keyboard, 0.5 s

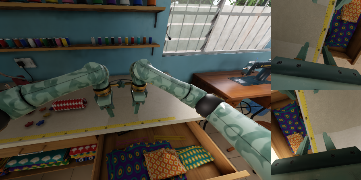R -2 350 336, -12 99 -3, -18 0 98, 43. L -118 350 314, 13 99 2, 18 0 -98, 43. Base. Head -10 35. Camera 587, 0 57 82, 100 0 0

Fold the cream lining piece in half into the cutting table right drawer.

R> a16 f10 w67 L> a12 f10 w67
